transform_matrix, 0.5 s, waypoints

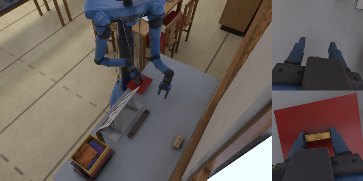R 297 10 75, 39 31 -87, 62 -78 0, 59. L 514 152 85, 28 -30 -91, -78 -62 -3, 58. Base. Camera 1366 -365 1531, -55 18 -82, 31 95 0
right matrix: 0.678 0.620 0.394 0.297 0.538 -0.784 0.308 0.010 0.500 0.003 -0.866 0.075; gripper: 0.059
left matrix: 0.555 -0.784 0.279 0.514 -0.724 -0.620 -0.301 0.152 0.409 -0.035 -0.912 0.085; gripper: 0.058
base: 0.000 0.000 0.000

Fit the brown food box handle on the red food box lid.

right matrix: 0.678 0.620 0.395 0.297 0.538 -0.784 0.309 0.010 0.501 0.003 -0.865 0.076; gripper: 0.050
left matrix: 0.578 -0.783 0.230 0.566 -0.703 -0.621 -0.348 0.067 0.415 0.040 -0.909 0.082; gripper: 0.059
